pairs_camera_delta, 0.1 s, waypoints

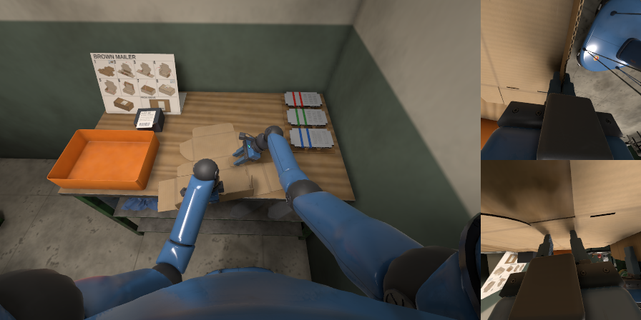R -17 -5 941, -67 43 61, 12 87 -48, 36. L -107 156 812, -1 55 83, 18 82 -54, 7. Base. Head -3 56. Camera 1626, 0 -56 -83

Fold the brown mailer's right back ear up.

R: position x=+0 y=-1 z=+1 rotation rx=-0.1 ry=+0.0 rz=-0.1 grip=+1 | L: position x=+0 y=+2 z=+5 rotation rx=+0.0 ry=+1.0 rz=+0.4 grip=-7 | base forward=+0 left=+0 turn_left=+0.0 | head pan=-0.2 tilt=+0.0
